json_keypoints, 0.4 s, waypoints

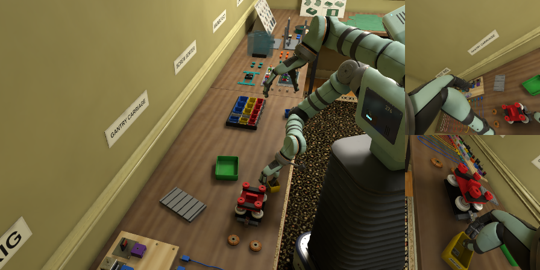R 442 -77 37, 0 0 -100, 100 3 0, 9, tips 12 29 104, 20 51 106, 5 51 105. L 468 -9 514, 0 0 -100, -100 0 0, 81, tips 13 10 103, 18 -89 104, 3 -90 105. Base. Camera 848 788 985, -13 -80 -59, -98 19 -4
{"right": {"points": [442.4, -77.4, 157.5, 427.6, -77.8, 37.5, 456.6, -76.8, 37.5], "thumb": [12.3, 29.4, 104.3], "index": [19.9, 50.8, 105.5], "middle": [5.3, 51.3, 105.1]}, "left": {"points": [468.9, -9.6, 633.7, 418.2, -9.1, 513.9, 518.8, -8.9, 513.6], "thumb": [12.7, 10.3, 103.3], "index": [17.8, -89.0, 104.3], "middle": [3.4, -89.5, 105.2]}, "base": [0.0, 0.0, 0.000]}

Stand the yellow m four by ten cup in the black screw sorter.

{"right": {"points": [441.6, -78.6, 154.6, 431.3, -78.8, 34.6, 451.3, -78.2, 34.5], "thumb": [12.4, 35.1, 104.2], "index": [20.0, 42.2, 105.2], "middle": [5.3, 43.2, 105.1]}, "left": {"points": [469.0, -9.5, 633.7, 418.3, -8.8, 513.8, 518.9, -8.7, 513.5]}, "base": [0.0, -0.1, 0.000]}
